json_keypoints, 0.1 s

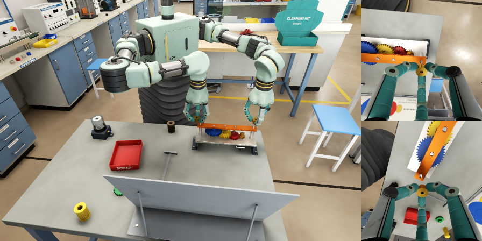R 435 -157 161, 0 -1 -100, 66 -75 0, 19, tips 0 -16 146, 16 9 146, -15 9 146. L 599 21 161, 0 0 -100, 19 98 0, 19, tips 0 17 146, 15 -9 146, -15 -9 146. Base. Camera 960 -619 687, -64 46 -61, 60 80 -3
{"right": {"points": [435.5, -156.1, 281.4, 422.4, -142.2, 161.3, 447.9, -171.2, 161.4], "thumb": [0.0, -15.9, 145.6], "index": [15.6, 9.3, 145.7], "middle": [-15.4, 9.2, 145.6]}, "left": {"points": [598.5, 21.7, 281.2, 602.4, 40.4, 161.1, 595.0, 2.3, 161.2], "thumb": [0.0, 17.0, 145.8], "index": [15.3, -8.9, 146.2], "middle": [-15.0, -8.8, 146.3]}, "base": [0.0, 0.0, 0.000]}

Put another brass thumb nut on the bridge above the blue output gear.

{"right": {"points": [438.6, -137.5, 283.0, 430.3, -128.9, 163.0, 447.5, -145.8, 163.0], "thumb": [0.0, -4.4, 139.8], "index": [0.5, 0.7, 137.4], "middle": [-0.4, 0.0, 137.5]}, "left": {"points": [598.2, 21.5, 281.5, 600.7, 33.0, 161.5, 596.1, 9.4, 161.5], "thumb": [0.0, 5.1, 140.0], "index": [-0.5, -1.4, 138.1], "middle": [0.6, 0.9, 137.3]}}
